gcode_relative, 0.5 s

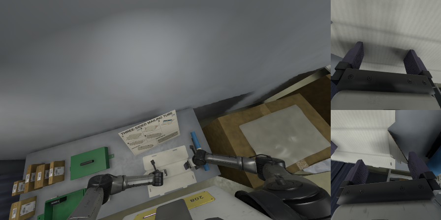R 98 -189 65, -25 26 -93, 4 -96 -28, 94. L 96 69 14, 0 0 -100, -1 -100 0, 94. Base. Camera 215 -16 1000, 36 -10 -93, -27 -96 0

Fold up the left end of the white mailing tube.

T1 G91 G1 X-0.2 Y57.5 Z8.7 A-3.9 B-12.6 C-4.8 S94.0
M100 (base) 0.0 0.3 0.0
